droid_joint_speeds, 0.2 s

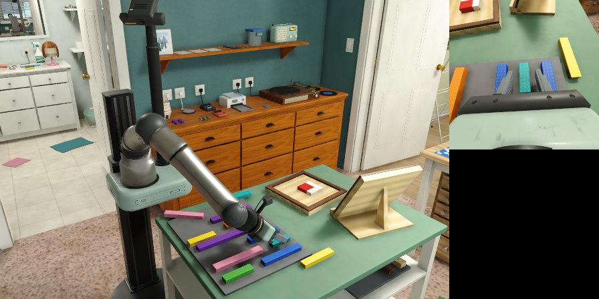R joints 10 58 30 83 38 43 68, 633 270 45, 0 77 -64, 100 0 0, 46. Torso joints 536. Base. Camera 1395 -387 783, -79 47 -40, 52 86 -2

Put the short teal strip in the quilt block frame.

[-0.03, 0.08, 0.01, -0.01, 0.02, -0.08, -0.04, 0.67, 0.000, 0.000, 0.000, 0.00]
